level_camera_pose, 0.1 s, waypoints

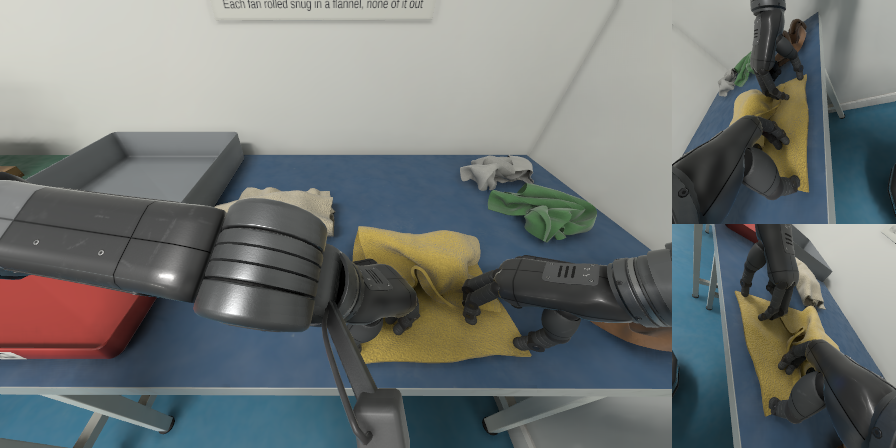R 219 320 145, -1 100 0, -74 -1 67, 44, tips 15 18 124, 24 76 125, 6 77 126, -10 40 66, -22 39 60. L 53 319 136, 0 100 0, -86 0 -50, 49, tips 14 -15 125, 24 -78 125, 6 -78 125, -10 -40 66, -22 -39 59. Base. Head 0 20. Camera 1117, 0 67 74, 100 0 0
R555580286499600500426499567044t500500500i500500500m500500500r500500500l500500500 L513580284500600500414500450049t500500500i500500500m500500500r500500500l500500500 B500500500 E500500

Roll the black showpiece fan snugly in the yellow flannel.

R555581286500600500426500568043t501499500m500499499r500499500l501500500 L513581284500600500414500449049t499500499l501500500 B501500500 E497500
